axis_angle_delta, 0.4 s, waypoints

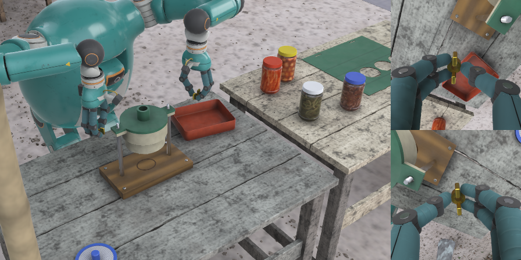R 425 -242 241, 0 0 -100, 39 -92 0, 10, tips 0 -13 146, 12 14 146, -12 14 147. L 487 78 247, 0 0 -100, -96 -28 0, 10, tips 0 14 146, 12 -14 147, -12 -12 147. Base. Camera 1465 -918 1110, -57 58 -58, 71 71 1

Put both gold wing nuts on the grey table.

right position: 0.4 -4.4 -10.0; rotation: -0.07 0.01 1.00 5.8; gripper: 0.0; thumb: 0.0 0.5 -0.2; index: 0.0 -0.4 -0.2; middle: 0.0 -0.4 -0.1
left position: 2.0 3.1 -5.5; rotation: 0.00 0.00 1.00 25.5; gripper: 0.0; thumb: 0.0 -0.5 -0.2; index: 0.0 0.4 -0.2; middle: 0.0 0.3 -0.1
